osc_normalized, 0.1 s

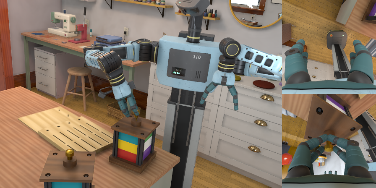R 492 -152 217, -15 41 -90, -94 -34 0, 0, tips 19 -8 127, 19 3 125, -19 17 130, -19 -19 130. L 370 169 277, 0 0 -100, 0 -100 0, 112, tips 19 66 131, 19 -66 131, -19 -66 131, -19 66 131. Base. Camera 1513 147 712, -90 -24 -36, -28 96 8

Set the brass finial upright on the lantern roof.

[-0.005, 0.003, -0.005, 0.000, 0.000, 0.000, 1.00, 0.000, -0.041, 0.027, 0.000, 0.053, 0.036, 0.000, 0.056, 0.036, 0.000, -0.057, 0.035, 0.000, 0.000, 0.000, 0.000, 0.000, 0.000, -1.00, 0.000, 0.000, 0.000, 0.000, 0.000, 0.000, 0.000, 0.000, 0.000, 0.000, 0.000, 0.000, 0.000, 0.000, 0.000]
